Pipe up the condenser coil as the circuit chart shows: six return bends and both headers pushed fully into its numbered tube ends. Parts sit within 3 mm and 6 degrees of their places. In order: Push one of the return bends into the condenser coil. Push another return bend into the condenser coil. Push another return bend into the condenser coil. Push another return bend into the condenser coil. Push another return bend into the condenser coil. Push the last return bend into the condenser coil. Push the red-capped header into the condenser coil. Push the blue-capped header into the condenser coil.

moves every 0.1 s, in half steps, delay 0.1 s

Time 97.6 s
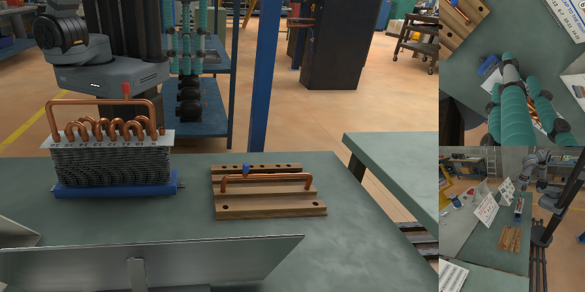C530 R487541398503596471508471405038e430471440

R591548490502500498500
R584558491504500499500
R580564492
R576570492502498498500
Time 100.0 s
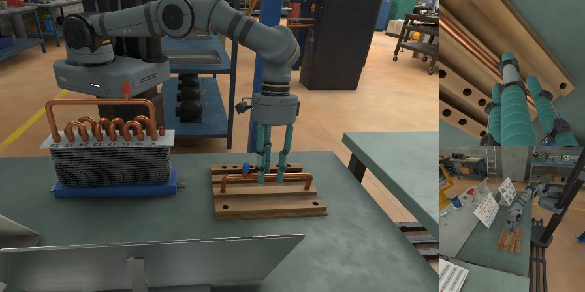C530 R537604394502598480509480402038e482519429

hold
R500500502502500500474
hold
R500500500500500500500
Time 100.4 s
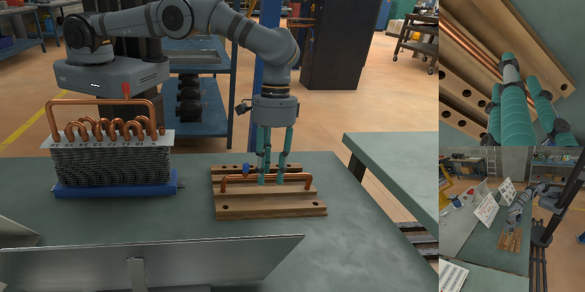C530 R537605394502598481509481402036e482520429

hold
hold
hold
R500500500
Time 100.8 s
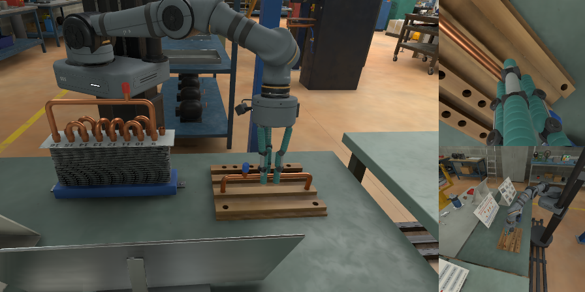C530 R537605394502598481509480402021e482520429

hold
hold
R500482498
R499460496
R492434497
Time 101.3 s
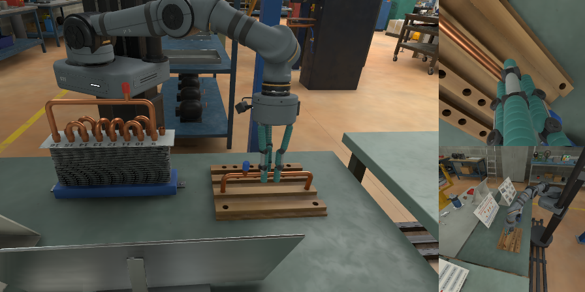C530 R537602393502598481509480402020e482519429

R482416499
R471406502
R465404507498500500500
R458404510
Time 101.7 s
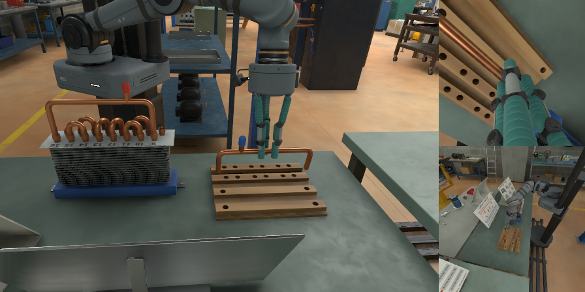C530 R533584393503598480509480402020e477507429

R454406511498500502500
R452408511495500503500
R449410512
R447410514498502502500
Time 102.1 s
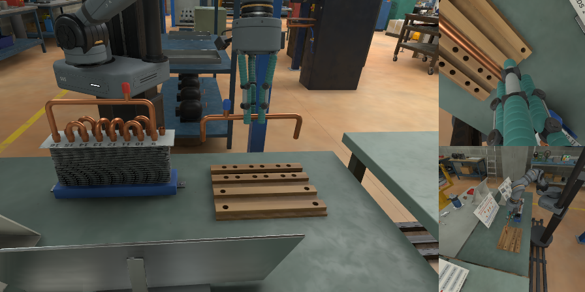C530 R523563396504597477509477403020e466492432

R443412513496502501500
R437416514496500501500
R433420516496500501500
R426428517
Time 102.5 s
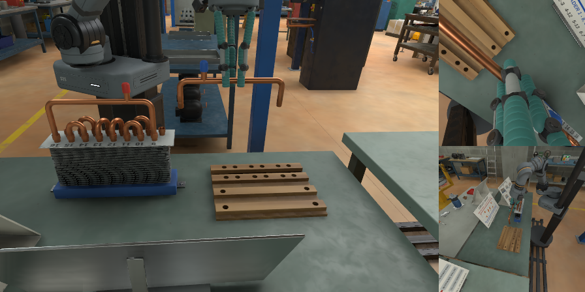C530 R510544398504596474509474404020e453480437

R420438520497500504500
R411452522497500504500
R405466523496502501500
R399488523496502501500
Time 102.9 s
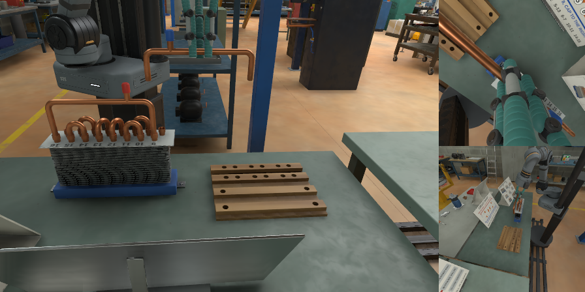C530 R492532402504596471509471405020e436470442

R397508524
R401524525500500502500
R407536524498500502500
R410546520498500502500
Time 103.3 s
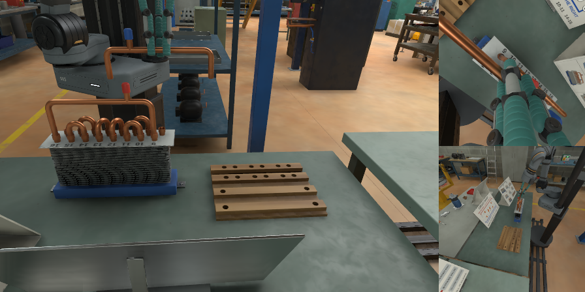C530 R470535407504595468508467406020e413464447

R414554519498500502500
R419562515
R425566511500500502500
R439568501
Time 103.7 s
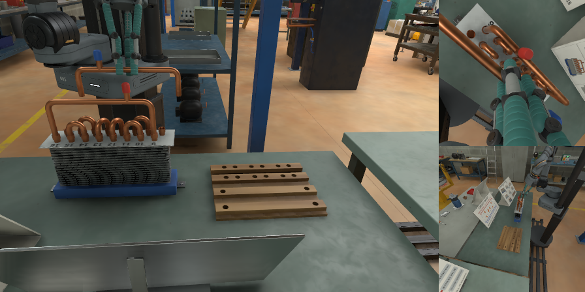C530 R451548410504594465509465407020e395463451

R455564493
R474550488
R490534484
R498518489
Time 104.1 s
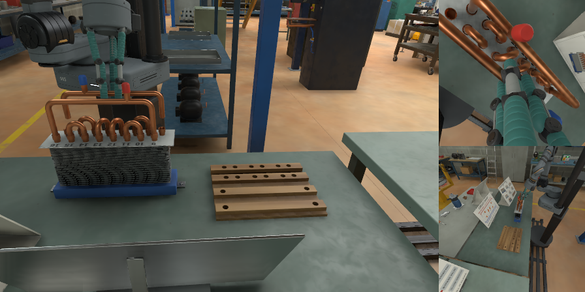C530 R443561408503594465509465407020e391463452

hold
hold
hold
hold
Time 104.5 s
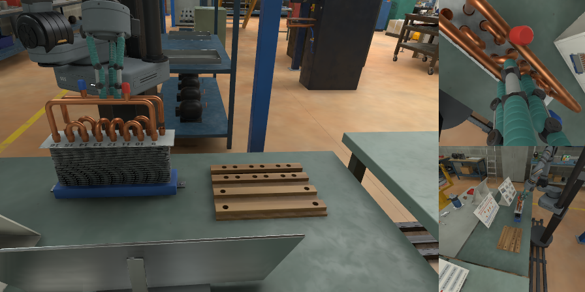C530 R442562408503594465509465407020e393463451

R501502496
R501504492498502498500
R501506492
R501506492
R500506490
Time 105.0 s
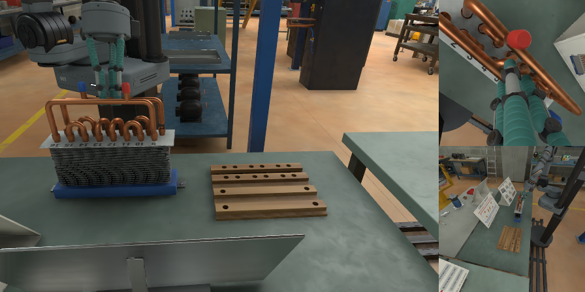C530 R443563406504594465508465407020e393463451

R501506492
R500508498
R500510502498500500500
R500512502
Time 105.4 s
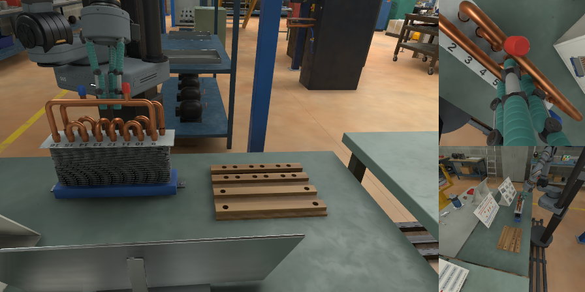C530 R443564405504594465508465407020e395463450

R500512500
R500510500
R500508500
hold
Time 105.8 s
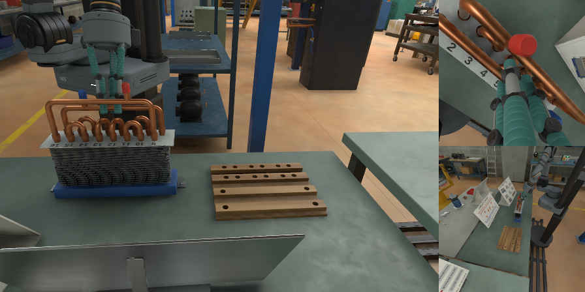C530 R443567405504593464508464407020e396463449

R500504500
hold
hold
R500500500
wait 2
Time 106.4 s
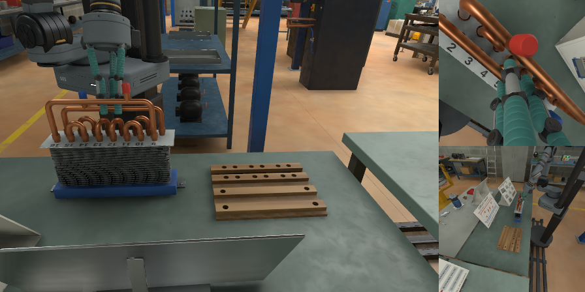C530 R443568405504593464508464407020e396463449

hold
R500500500500500500510
R500500500500500500507
hold
hold
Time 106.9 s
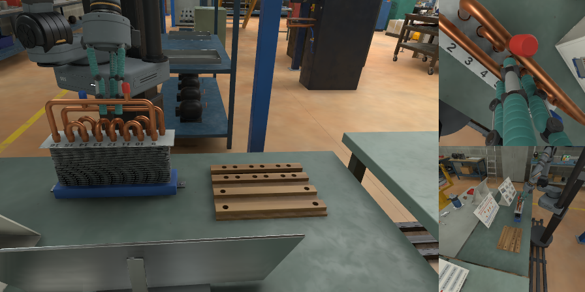C530 R443568405504593464508464407027e396463449

hold
hold
R499490504
R500476510
R499458516
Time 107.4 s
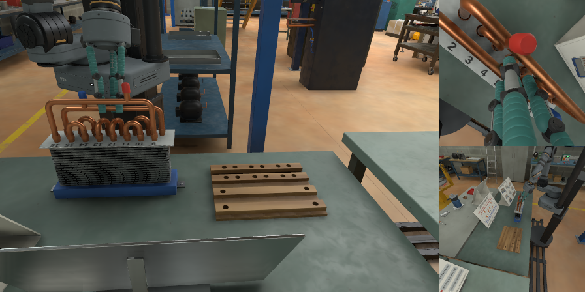C530 R443566405504593464508464407027e396463450

R499440522500500500524
R498420526
R498406526
R498404526
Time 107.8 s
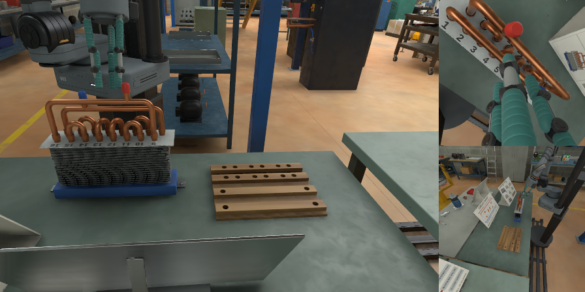C530 R442554410505593464508464407033e387463453

R499408522
R499430516
R500454510
R501478504
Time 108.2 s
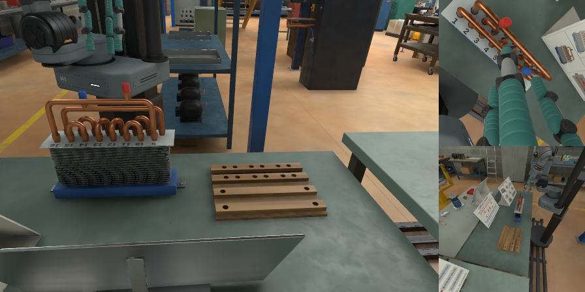C530 R442533415505593464508464407051e381464455

R502494500
hold
hold
hold
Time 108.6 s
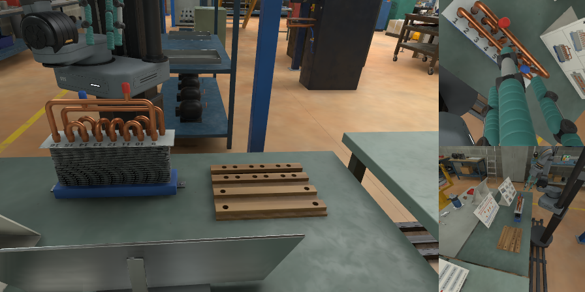C530 R442532415504593464508464407051e381464454

hold
hold
hold
hold
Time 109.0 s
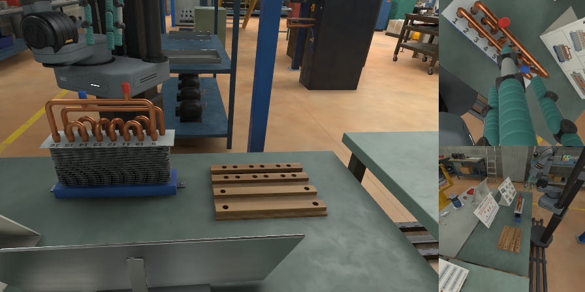C530 R442532415504593464508464407051e381464454

hold
hold
hold
hold
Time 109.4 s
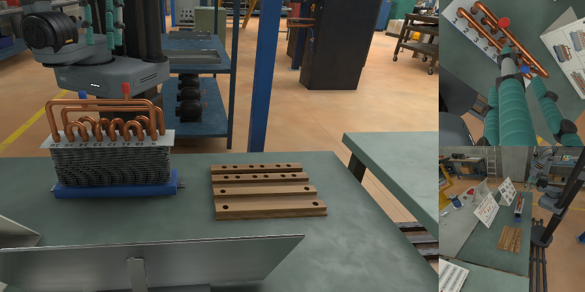C530 R442532415504593464508464407051e381464454

done
